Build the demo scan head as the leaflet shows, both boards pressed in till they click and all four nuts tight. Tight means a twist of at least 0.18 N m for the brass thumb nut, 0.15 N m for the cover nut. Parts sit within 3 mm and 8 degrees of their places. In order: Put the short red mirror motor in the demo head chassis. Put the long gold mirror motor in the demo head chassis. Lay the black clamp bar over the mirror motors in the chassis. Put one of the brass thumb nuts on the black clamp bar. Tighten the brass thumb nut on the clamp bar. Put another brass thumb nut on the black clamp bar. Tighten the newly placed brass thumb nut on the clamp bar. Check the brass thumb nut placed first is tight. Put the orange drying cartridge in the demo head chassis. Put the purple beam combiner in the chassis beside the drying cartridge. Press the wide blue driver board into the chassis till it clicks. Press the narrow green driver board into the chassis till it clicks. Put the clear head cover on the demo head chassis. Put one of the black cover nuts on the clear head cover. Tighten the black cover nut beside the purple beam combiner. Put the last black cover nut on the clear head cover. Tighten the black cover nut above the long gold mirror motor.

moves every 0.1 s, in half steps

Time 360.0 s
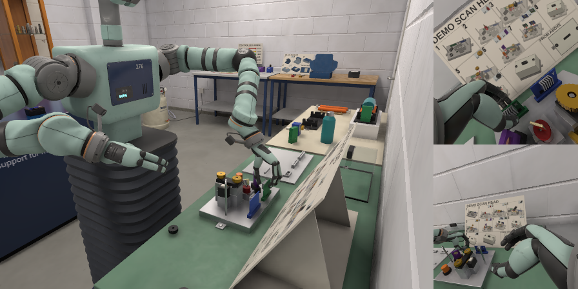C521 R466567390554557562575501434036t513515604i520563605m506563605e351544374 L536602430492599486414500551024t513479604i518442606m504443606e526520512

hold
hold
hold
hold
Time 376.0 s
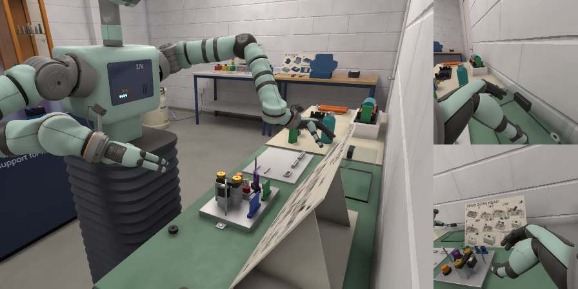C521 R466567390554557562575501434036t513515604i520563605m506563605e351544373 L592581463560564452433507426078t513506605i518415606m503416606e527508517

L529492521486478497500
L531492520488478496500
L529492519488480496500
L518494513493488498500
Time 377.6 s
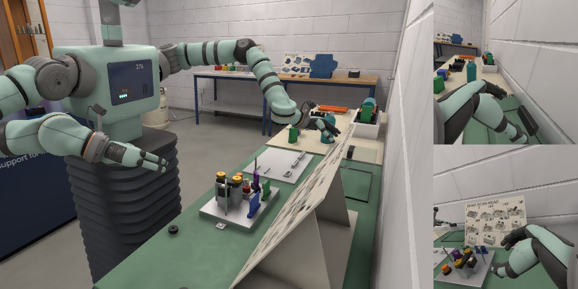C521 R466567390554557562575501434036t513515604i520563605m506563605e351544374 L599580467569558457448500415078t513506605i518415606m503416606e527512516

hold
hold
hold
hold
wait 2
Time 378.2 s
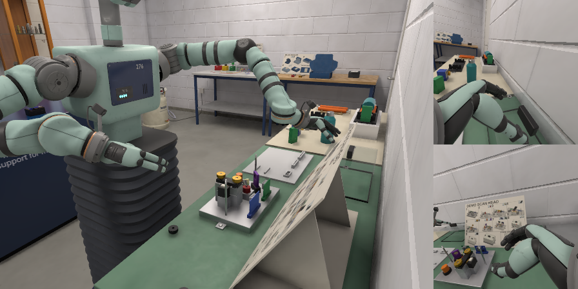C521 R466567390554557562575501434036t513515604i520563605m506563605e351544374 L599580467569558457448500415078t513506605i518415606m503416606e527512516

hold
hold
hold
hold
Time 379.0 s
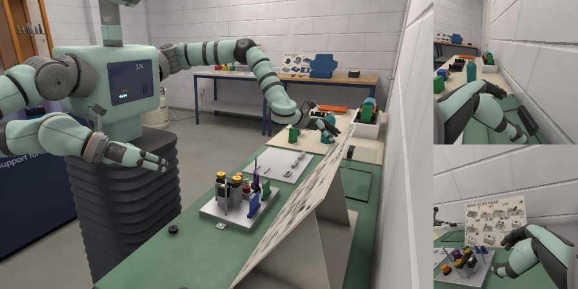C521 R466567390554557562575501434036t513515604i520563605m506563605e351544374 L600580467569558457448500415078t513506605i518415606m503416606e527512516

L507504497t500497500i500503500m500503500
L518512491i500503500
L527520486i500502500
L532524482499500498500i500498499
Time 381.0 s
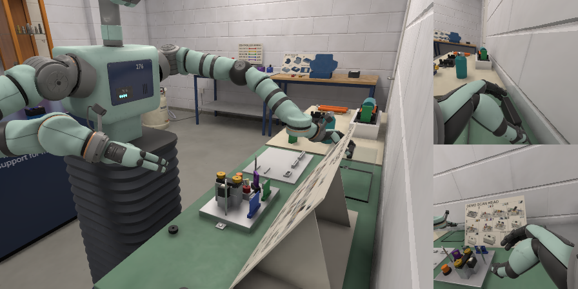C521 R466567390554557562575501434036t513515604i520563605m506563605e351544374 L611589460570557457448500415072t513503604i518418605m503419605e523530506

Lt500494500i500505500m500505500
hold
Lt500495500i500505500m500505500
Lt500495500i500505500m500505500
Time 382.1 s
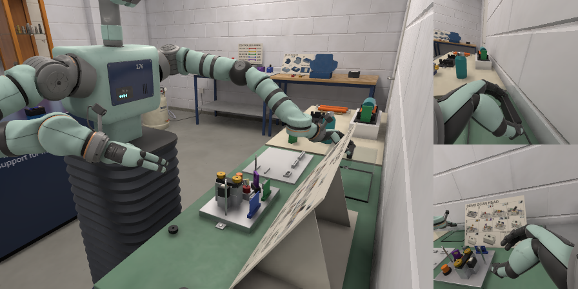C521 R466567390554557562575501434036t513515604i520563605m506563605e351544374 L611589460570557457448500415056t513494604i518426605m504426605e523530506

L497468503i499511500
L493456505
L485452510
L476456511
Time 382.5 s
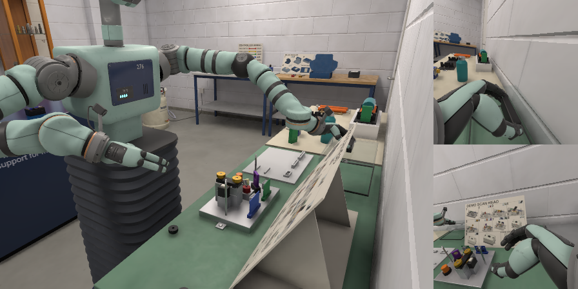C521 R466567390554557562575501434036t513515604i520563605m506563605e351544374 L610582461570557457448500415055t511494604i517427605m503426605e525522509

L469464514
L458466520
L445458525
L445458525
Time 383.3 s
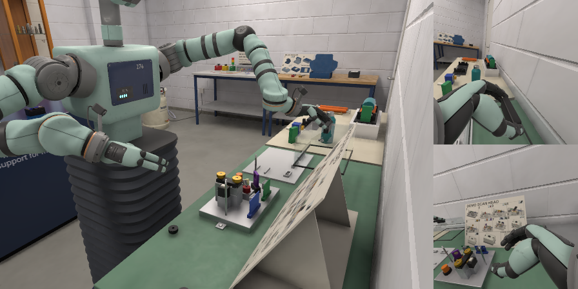C521 R466567390554557562575501434036t513515604i520563605m506563605e351544374 L591569468570557457448500415055t513494604i517427605m503426605e526500520

L456470514
L458470513
L461472510
L461474510
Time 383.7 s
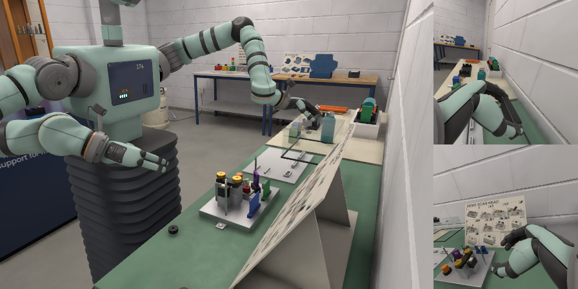C521 R466567390554557562575501434036t513515604i520563605m506563605e351544374 L583564471570557457448500415055t513494604i517427605m503426605e524492523

L457474510
L456472508
L459474505
L460478502
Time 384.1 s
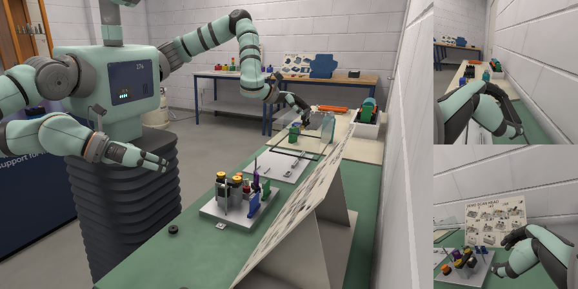C521 R466567390554557562575501434036t513515604i520563605m506563605e351544374 L573558472570557457448500415055t513494604i517427605m503426605e522486524

L460478500
L459478498
L458480496
L459482492t501485499
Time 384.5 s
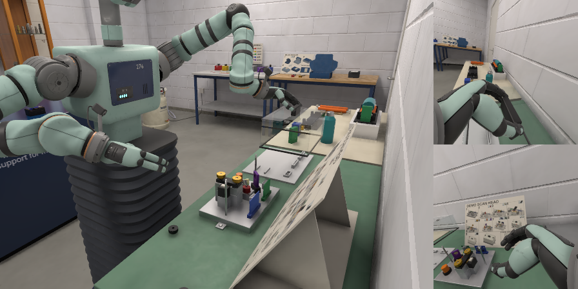C521 R466567390554557562575501434036t513515604i520563605m506563605e351544373 L564555471570557457448500415055t513494604i517427605m503426605e519482523

L462484491
L464484488
L458486486
L460488483
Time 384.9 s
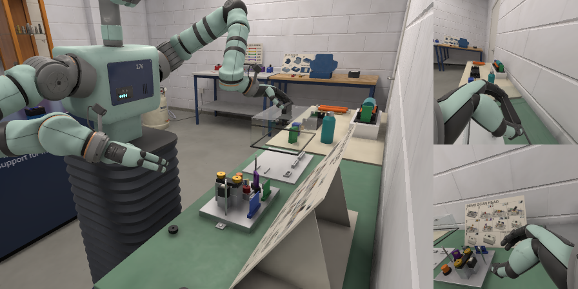C521 R466567390554557562575501434036t513515604i520563605m506563605e351544373 L556552468570557457448500414055t511494604i517427605m503426605e517479519

L466490483
L467492480
L463492475
L462492473
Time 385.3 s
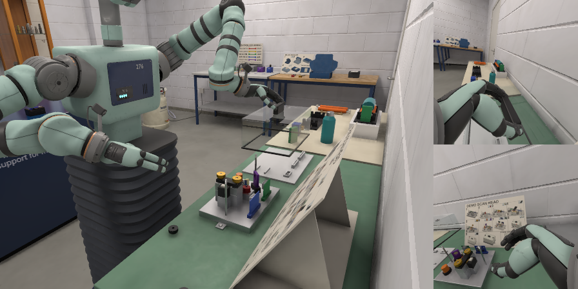C521 R466567390554557562575501434036t513515604i520563605m506563605e351544373 L548551463570557457448500414055t511494604i517427605m503426605e514478512

L470494477
L470496477
L465496470t504485499m500506499
L467496468
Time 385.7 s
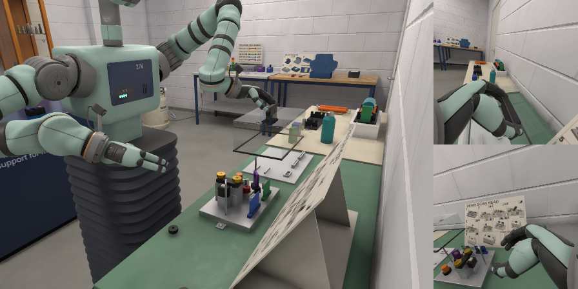C521 R466567390554557562575501434036t513515604i520563605m506563605e351544373 L541551456570557457448500414055t512494604i517427605m503426605e511478505

L471496473
L473496474
L468498467500502500500
L468498467
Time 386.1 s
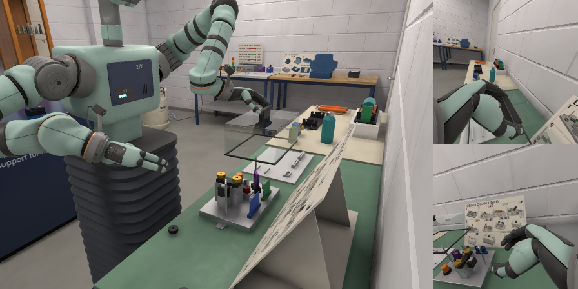C521 R466567390554557562575501434036t513515604i520563605m506563605e351544373 L535551448570557457448500415055t513494604i517427605m503426605e507479497

L472496472
L472496472
L468496467
L467496468t501485499
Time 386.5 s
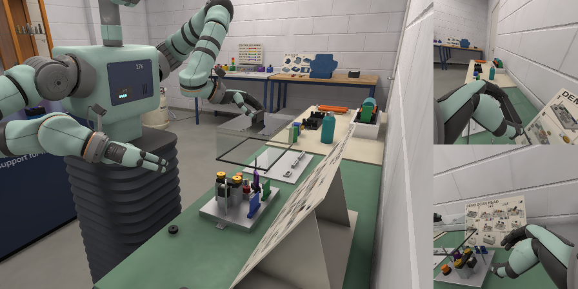C521 R466567390554557562575501434036t513515604i520563605m506563605e351544373 L529552441570557457448500415055t513494604i517427605m503426605e503481490

L471494473
L470494471
L463492463
L461494465
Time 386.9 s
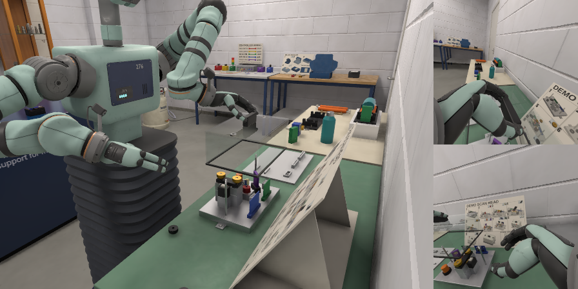C521 R466567390554557562575501434036t513515604i520563605m506563605e351544373 L522551432570557457448500415055t512494604i517427605m503426605e497482483

L472496476
L485504488
L492516496
L496514501
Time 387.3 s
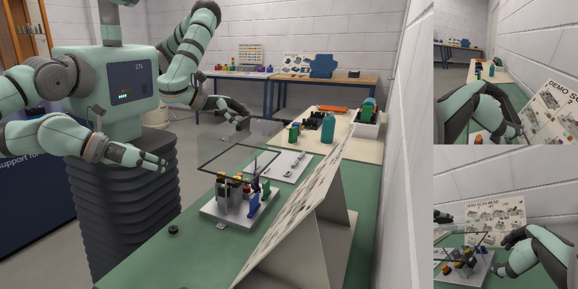C521 R466567390554557562575501434036t513515604i520563605m506563605e351544373 L518554428570557457448500415055t512494604i517427605m503426605e494485479

L498504505
hold
hold
hold
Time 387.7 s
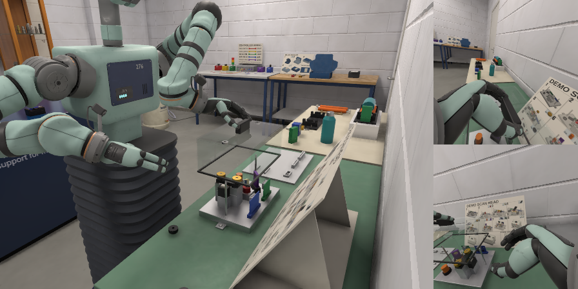C521 R466567390554557562575501434036t513515604i520563605m506563605e351544373 L517555428570557457448500415055t512494604i517427605m503426605e494485479

hold
hold
hold
L499496503
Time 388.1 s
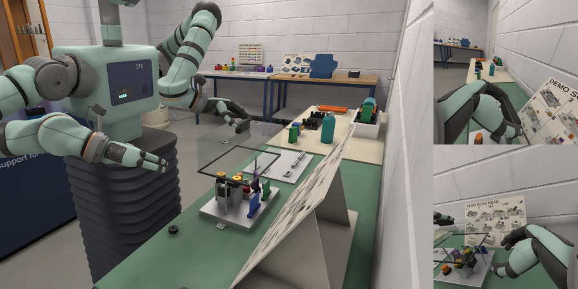C521 R466567390554557562575501434036t513515604i520563605m506563605e351544373 L518555428570557457448500415055t512494604i517427605m503426605e494485479

hold
hold
hold
hold
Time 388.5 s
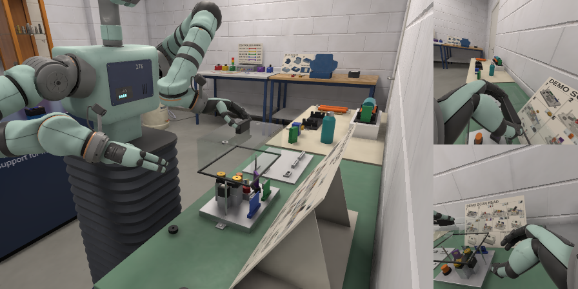C521 R466567390554557562575501434036t513515604i520563605m506563605e351544373 L518555428570557457448500415055t512494604i517427605m503426605e494485479

hold
hold
hold
hold
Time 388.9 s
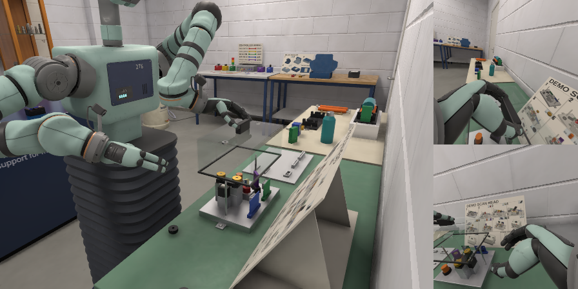C521 R466567390554557562575501434036t513515604i520563605m506563605e351544373 L518555428570557457448500415055t512494604i517427605m503426605e494485479

hold
hold
hold
hold
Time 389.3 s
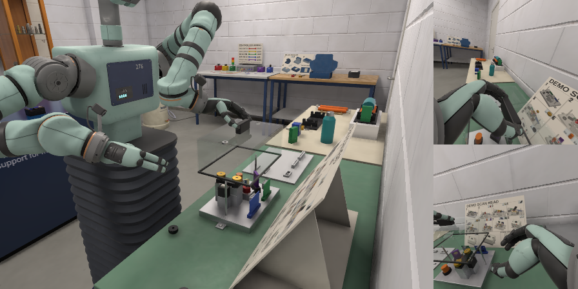C521 R466567390554557562575501434036t513515604i520563605m506563605e351544373 L518555428570557457448500415055t512494604i517427605m503426605e494485479

hold
hold
hold
hold
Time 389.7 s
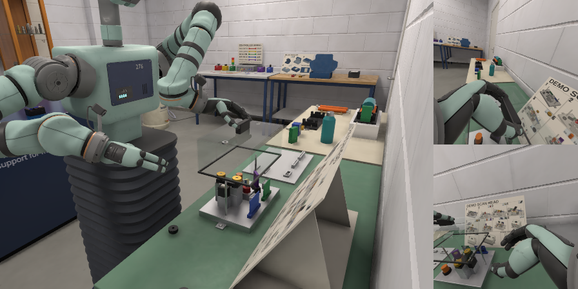C521 R466567390554557562575501434036t513515604i520563605m506563605e351544373 L518555428570557457448500415055t512494604i517427605m503426605e494485479

hold
hold
hold
hold
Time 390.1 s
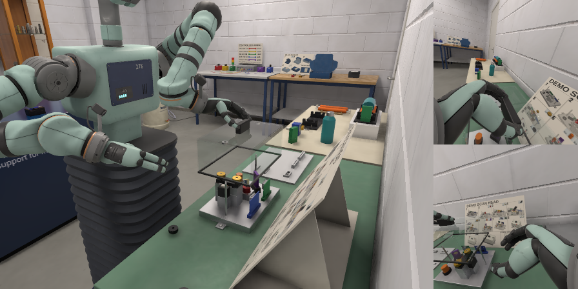C521 R466567390554557562575501434036t513515604i520563605m506563605e351544373 L518555428570557457448500415055t512494604i517427605m503426605e494485479

hold
hold
L500510504502498499500
L501528502
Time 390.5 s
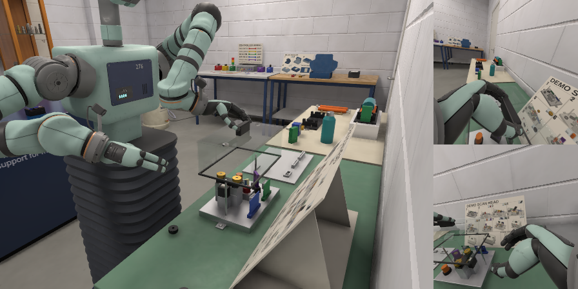C521 R466567390554557562575501434036t513515604i520563605m506563605e351544373 L518557428570557458448501414055t512494604i517427605m503426605e494486478

L501544502
L499556503t504485500i501510500e512552485
L500562504e510554486
L498562505e503552484
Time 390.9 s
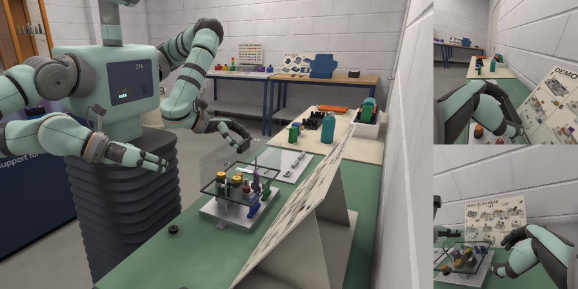C521 R466567390554557562575501434036t513515604i520563605m506563605e351544373 L518571428571557458449501414055t513495605i518427605m503426605e495497475

L498554505
L498546505t502484499m500505500
L497524503
L497504503
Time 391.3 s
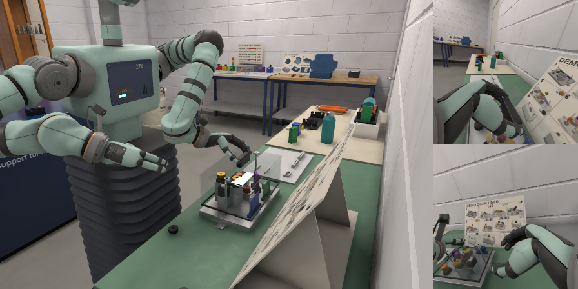C521 R466567390554557562575501434036t513515604i520563605m506563605e351544374 L518580428571557458448501414055t512494605i518427606m503426606e495505472

hold
hold
hold
hold
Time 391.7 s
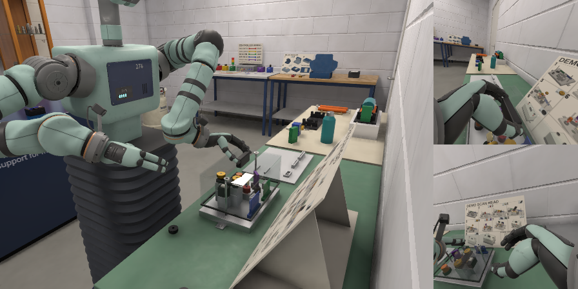C521 R466567390554557562575501434036t513515604i520563605m506563605e351544374 L518580428570557458448501414055t512494605i518427606m503426606e495505472

hold
hold
hold
hold
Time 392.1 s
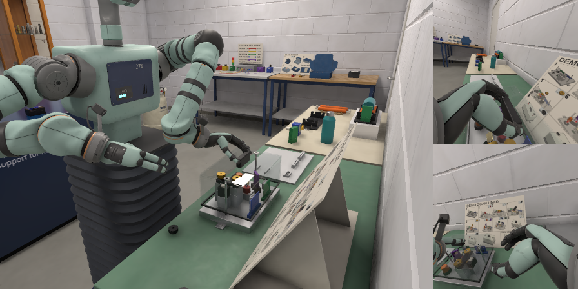C521 R466567390554557562575501434036t513515604i520563605m506563605e351544374 L518580428570557458448501414055t512494605i518427606m503426606e495505472

hold
hold
hold
hold
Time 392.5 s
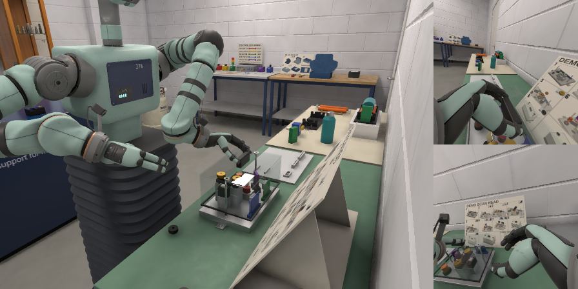C521 R466567390554557562575501434036t513515604i520563605m506563605e351544374 L518580428570557458448501414055t512494605i518427606m503426606e495505472

hold
hold
hold
hold
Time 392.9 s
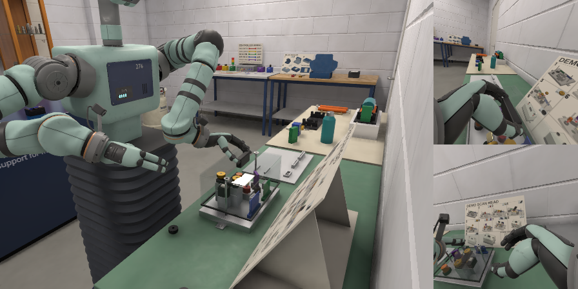C521 R466567390554557562575501434036t513515604i520563605m506563605e351544374 L518580428570557458448501414055t512494605i518427606m503426606e495505472

hold
hold
hold
hold
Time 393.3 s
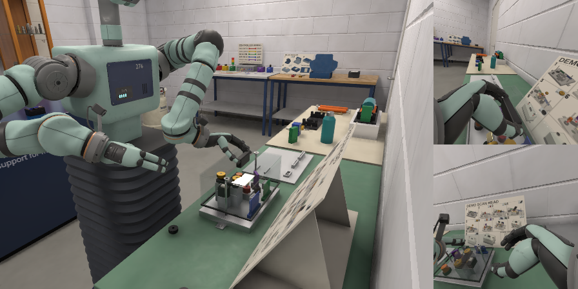C521 R466567390554557562575501434036t513515604i520563605m506563605e351544374 L518580428570557458448501414055t512494605i518427606m503426606e495505472

hold
hold
hold
hold
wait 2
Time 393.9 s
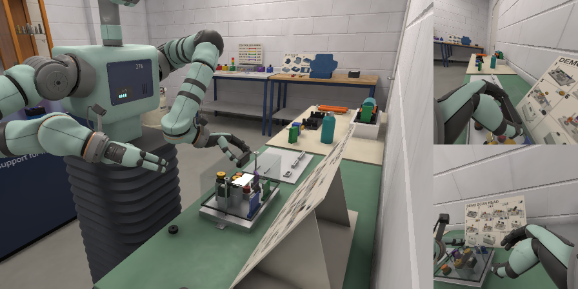C521 R466567390554557562575501434036t513515604i520563605m506563605e351544374 L518580428570557458448501414055t512494605i518427606m503426606e495505472

L496492506
L494490507498502501500
hold
hold
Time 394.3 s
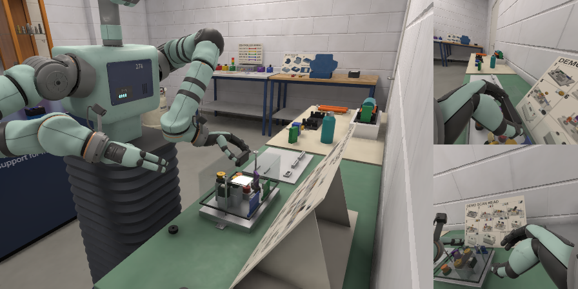C521 R466567390554557562575501434036t513515604i520563605m506563605e351544374 L517579428570557457448500415055t512494605i518427606m503426606e495504473

hold
hold
hold
hold
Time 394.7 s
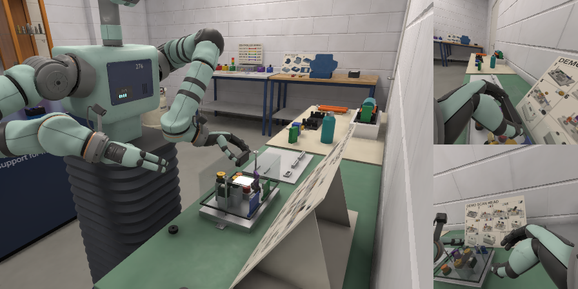C521 R466567390554557562575501434036t513515604i520563605m506563605e351544374 L517579428570557457448500415055t512494605i518427606m503426606e495504473

hold
hold
hold
hold
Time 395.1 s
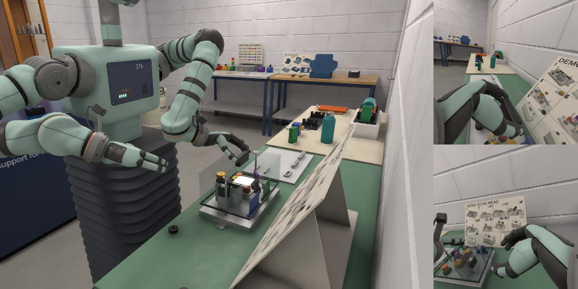C521 R466567390554557562575501434036t513515604i520563605m506563605e351544374 L517579428570557457448500415055t512494605i518427606m503426606e495504473

hold
hold
hold
hold
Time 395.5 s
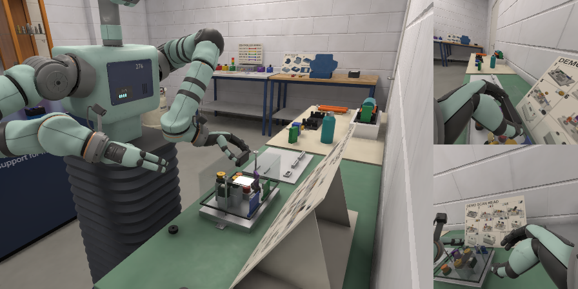C521 R466567390554557562575501434036t513515604i520563605m506563605e351544374 L517579428570557457448500415055t512494605i518427606m503426606e495504473

hold
hold
hold
hold
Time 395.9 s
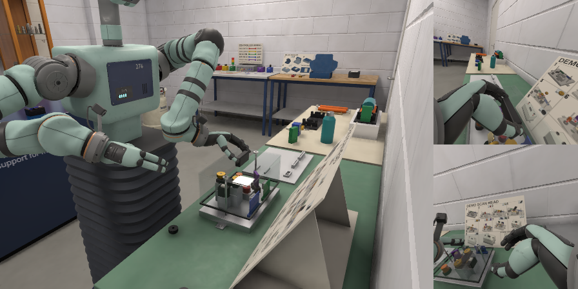C521 R466567390554557562575501434036t513515604i520563605m506563605e351544374 L517579428570557457448500415055t512494605i518427606m503426606e495504473

hold
hold
hold
hold
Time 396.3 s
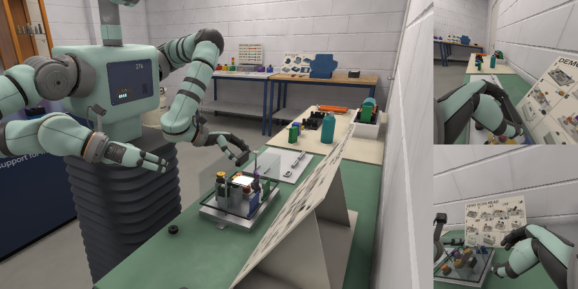C521 R466567390554557562575501434036t513515604i520563605m506563605e351544374 L517579428570557457448500415055t512494605i518427606m503426606e495504473

hold
hold
hold
hold
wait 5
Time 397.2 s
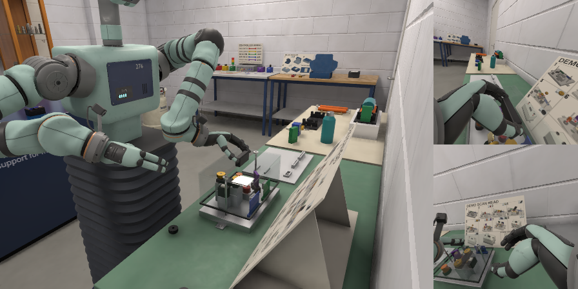C521 R466567390554557562575501434036t513515604i520563605m506563605e351544374 L517579428570557457448500415055t512494605i518427606m503426606e495504473

L500498504
L500500504
L499500503
L498498501i499510500m501505500
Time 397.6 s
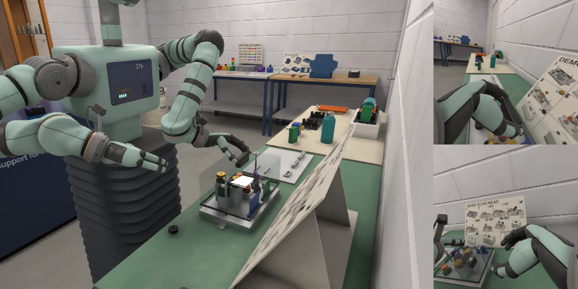C521 R466567390554557562575501434036t513515604i520563605m506563605e351544374 L517580428570557457448500415055t512494605i518427606m503426606e495505473

L499498503500502500500
L500498506
L498496507
L496496506
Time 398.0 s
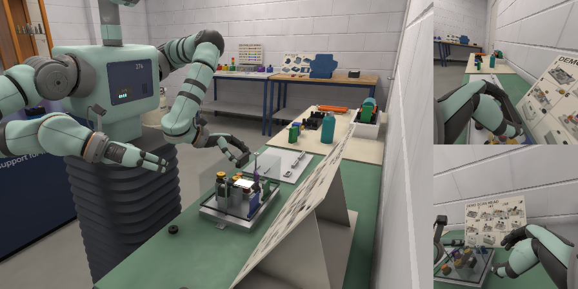C521 R466567390554557562575501434036t513515604i520563605m506563605e351544374 L517580429569558457447500415055t512494605i517427606m503426606e496505473

L495496504
L496496501
L498498501
hold
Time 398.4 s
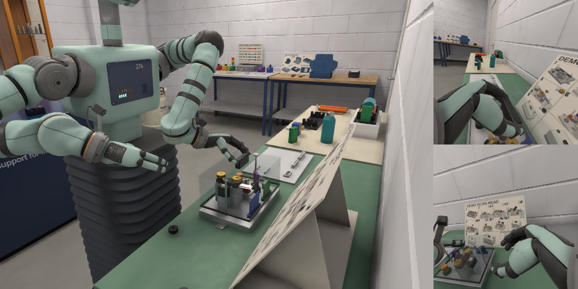C521 R466567390554557562575501434036t513515604i520563605m506563605e351544374 L517581428569557457447500415055t513494605i517427606m503426606e495505472

L500498504
L500498504
L500498504
hold
